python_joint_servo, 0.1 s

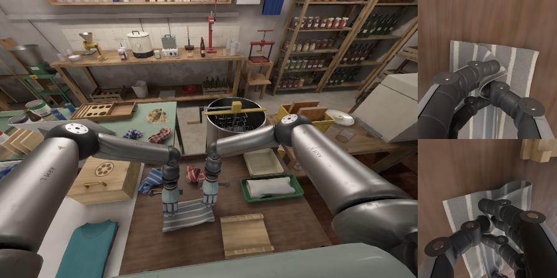R joints 80 14 -121 87 -53 18 -19, 387 -28 46, -40 17 -90, -92 -8 39, 0, tips 0 -6 145, 23 -1 144, 0 11 148, -23 -3 144. L joints 84 17 -127 92 -65 14 -14, 368 151 48, -40 14 -90, 91 6 -40, 0, tips 0 2 145, 23 4 144, 0 -13 149, -23 1 144. Torso joints 853. Base. Camera 136 -8 780, 68 -8 -73, -11 -99 0
right.servo_j([1.404, 0.245, -2.118, 1.515, -0.925, 0.311, -0.333])
right.gripper.move(0.000)
right.move_thumb(0.000, -0.006, 0.145)
right.move_index(0.023, -0.001, 0.144)
right.move_middle(0.000, 0.011, 0.148)
right.move_ring(-0.023, -0.003, 0.144)
left.servo_j([1.470, 0.290, -2.225, 1.612, -1.135, 0.241, -0.238])
left.gripper.move(0.000)
left.move_thumb(0.000, 0.002, 0.145)
left.move_index(0.023, 0.004, 0.144)
left.move_middle(0.000, -0.013, 0.149)
left.move_ring(-0.023, 0.001, 0.144)
torso.move(0.853)
base.move(0.000, 0.000, 0.000)

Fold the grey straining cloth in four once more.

right.servo_j([1.391, 0.226, -2.126, 1.463, -0.924, 0.338, -0.357])
right.move_thumb(0.000, 0.004, 0.140)
right.move_index(0.023, 0.000, 0.144)
right.move_middle(0.000, 0.000, 0.144)
left.servo_j([1.456, 0.282, -2.230, 1.560, -1.128, 0.266, -0.270])
left.move_thumb(0.000, -0.009, 0.140)
left.move_middle(0.000, 0.001, 0.144)
